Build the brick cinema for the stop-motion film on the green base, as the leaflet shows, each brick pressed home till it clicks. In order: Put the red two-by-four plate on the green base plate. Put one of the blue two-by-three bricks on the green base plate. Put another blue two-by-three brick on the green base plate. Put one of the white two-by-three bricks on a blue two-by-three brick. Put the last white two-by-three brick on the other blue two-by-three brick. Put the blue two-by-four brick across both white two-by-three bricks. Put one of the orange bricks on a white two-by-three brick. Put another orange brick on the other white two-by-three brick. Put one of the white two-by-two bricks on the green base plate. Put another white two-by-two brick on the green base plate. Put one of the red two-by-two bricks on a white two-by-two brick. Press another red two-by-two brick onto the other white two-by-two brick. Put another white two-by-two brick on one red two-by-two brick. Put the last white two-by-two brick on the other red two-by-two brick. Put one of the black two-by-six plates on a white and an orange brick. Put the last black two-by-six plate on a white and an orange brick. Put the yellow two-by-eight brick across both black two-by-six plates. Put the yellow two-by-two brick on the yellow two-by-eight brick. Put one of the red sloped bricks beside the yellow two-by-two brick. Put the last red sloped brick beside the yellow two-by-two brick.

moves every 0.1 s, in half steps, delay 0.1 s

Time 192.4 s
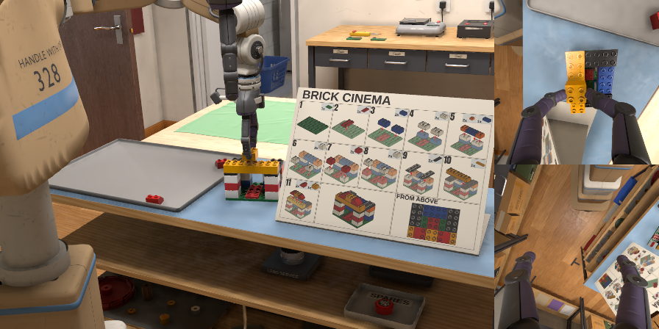C520 R492543459500600500494500600126t500426646i500574647e457473417 L495616586500600500519500598025t500520645i500479646e454523610

L498500498
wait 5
L496496498
hold
L496496500
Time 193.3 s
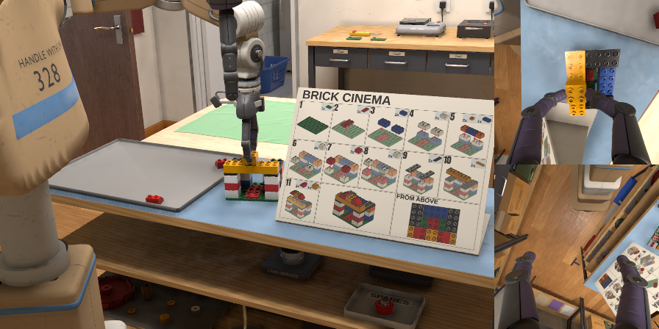C520 R492543459500600500494500600126t500426646i500574647e458473417 L495617586500600500519500598025t500520645i500479646e454523610

hold
hold
L500498498500500502500
L502498498498500502500
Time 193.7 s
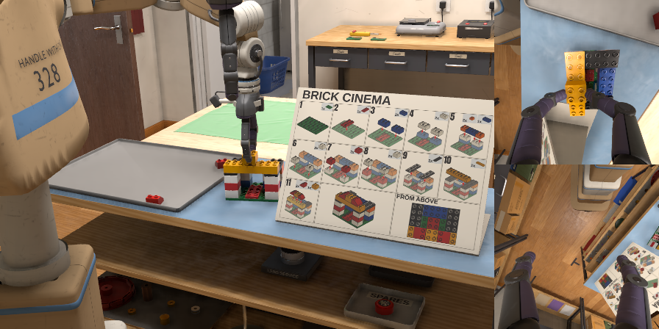C520 R492543459500600500494500600126t500426646i500574647e458473417 L495617586500600500519500598025t500520645i500479646e454523610

L500498496498500502500
L496498496
L494498499
L496498504
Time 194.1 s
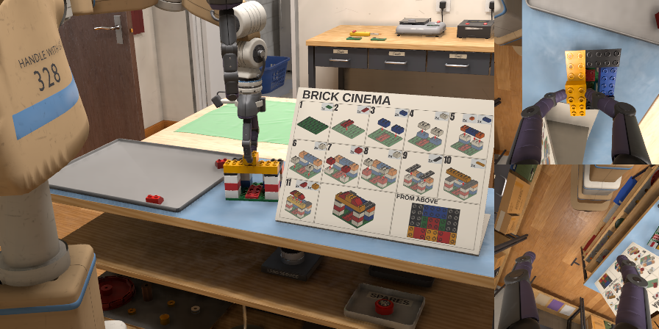C520 R492543459500600500494500600126t500426646i500574647e458473417 L495617586499600499519502598025t500520645i500479646e454523610

L500498502
L502498498
L500500496
L496502496
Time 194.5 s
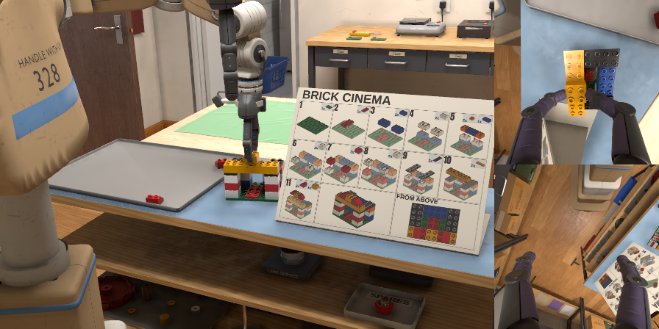C520 R492543459500600500494500600126t500426646i500574647e458473417 L496618586499600499519501598025t500520645i500479646e454523609

L494512496
L494522496
L494522496
L494522497
